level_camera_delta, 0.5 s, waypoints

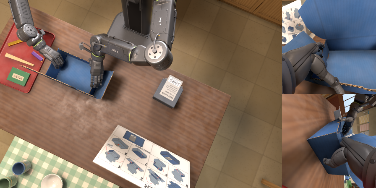R -443 1016 295, -5 87 -48, 94 -13 -32, 18, tips 14 26 103, 17 57 105, 3 56 105, -10 54 103, -23 55 91. L -254 982 233, -44 90 -6, -12 1 99, 81, tips 16 32 88, 18 -110 89, 3 -111 91, -11 -111 88, -26 -105 71. Base. Camera 1047, 1 99 13, 100 -1 0

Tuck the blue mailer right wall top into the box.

R493495500498504507482t500524491i499481495m500492498r500495498l500497500 L499515498498499499500t490496503i494510506m501501500r500501500l500499499 B500500500
